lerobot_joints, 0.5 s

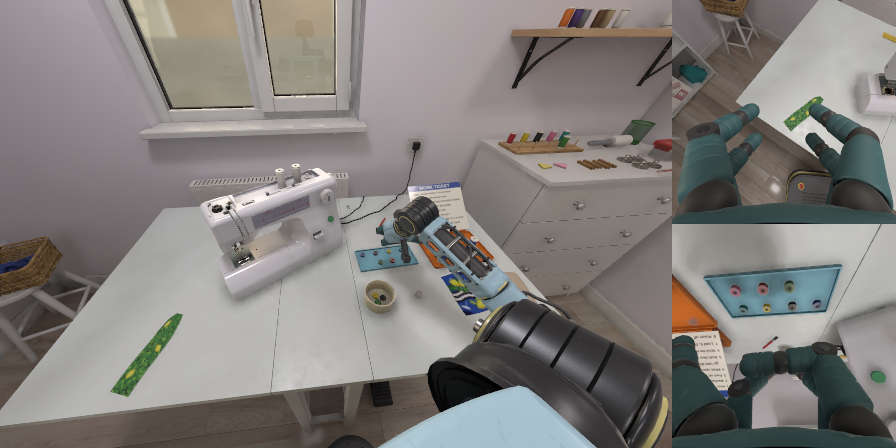R joints -13 46 21 119 34 -84 -56, 450 -478 879, 48 -25 -84, 48 88 1, 54, tips 18 -92 115, 19 -21 84, -19 10 130, -19 -8 130. L joints 115 81 -95 134 -107 80 -32, 473 290 1080, 64 5 -77, 8 -100 0, 51, tips 19 34 131, 19 -33 131, -19 -33 131, -19 33 131. Torso joints 664. Base. Head -34 40. Camera 122 -48 1374, 63 -43 -65, -57 -82 0
{"right_j1.pos": -13.4, "right_j2.pos": 46.4, "right_j3.pos": 21.5, "right_j4.pos": 119.4, "right_j5.pos": 33.9, "right_j6.pos": -84.2, "right_j7.pos": -55.5, "right_grip.pos": 49, "right_thumb_x.pos": 18.1, "right_thumb_y.pos": -91.7, "right_thumb_z.pos": 115.0, "right_index_x.pos": 18.6, "right_index_y.pos": -21.1, "right_index_z.pos": 84.5, "right_middle_x.pos": -18.6, "right_middle_y.pos": 10.0, "right_middle_z.pos": 130.3, "right_ring_x.pos": -18.6, "right_ring_y.pos": -7.9, "right_ring_z.pos": 130.5, "left_j1.pos": 115.0, "left_j2.pos": 81.2, "left_j3.pos": -94.7, "left_j4.pos": 133.6, "left_j5.pos": -107.1, "left_j6.pos": 80.1, "left_j7.pos": -31.6, "left_grip.pos": 45, "left_thumb_x.pos": 19.0, "left_thumb_y.pos": 33.6, "left_thumb_z.pos": 130.9, "left_index_x.pos": 18.6, "left_index_y.pos": -33.4, "left_index_z.pos": 130.9, "left_middle_x.pos": -18.6, "left_middle_y.pos": -33.3, "left_middle_z.pos": 130.9, "left_ring_x.pos": -18.6, "left_ring_y.pos": 33.4, "left_ring_z.pos": 131.1, "t1.pos": 663.9, "forward.pos": 0.0, "left.pos": 0.0, "turn_left.pos": 0.0, "pan.pos": -34.4, "tilt.pos": 40.1}

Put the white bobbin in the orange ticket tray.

{"right_j1.pos": -21.4, "right_j2.pos": 45.3, "right_j3.pos": 38.4, "right_j4.pos": 104.8, "right_j5.pos": 38.4, "right_j6.pos": -77.0, "right_j7.pos": -66.9, "right_grip.pos": 49, "right_thumb_x.pos": 18.1, "right_thumb_y.pos": -91.4, "right_thumb_z.pos": 115.5, "right_index_x.pos": 18.6, "right_index_y.pos": -20.8, "right_index_z.pos": 84.3, "right_middle_x.pos": -18.6, "right_middle_y.pos": -2.5, "right_middle_z.pos": 124.6, "right_ring_x.pos": -18.6, "right_ring_y.pos": 4.7, "right_ring_z.pos": 124.7, "left_j1.pos": 114.9, "left_j2.pos": 81.1, "left_j3.pos": -94.8, "left_j4.pos": 133.6, "left_j5.pos": -107.2, "left_j6.pos": 80.1, "left_j7.pos": -31.5, "left_grip.pos": 45, "left_thumb_x.pos": 19.0, "left_thumb_y.pos": 34.0, "left_thumb_z.pos": 131.0, "left_index_x.pos": 18.6, "left_index_y.pos": -34.1, "left_index_z.pos": 131.3, "left_middle_x.pos": -18.6, "left_middle_y.pos": -33.7, "left_middle_z.pos": 131.2, "left_ring_x.pos": -18.6, "left_ring_y.pos": 33.5, "left_ring_z.pos": 131.3, "t1.pos": 664.0, "forward.pos": 0.0, "left.pos": 0.0, "turn_left.pos": 0.0, "pan.pos": -34.4, "tilt.pos": 40.1}
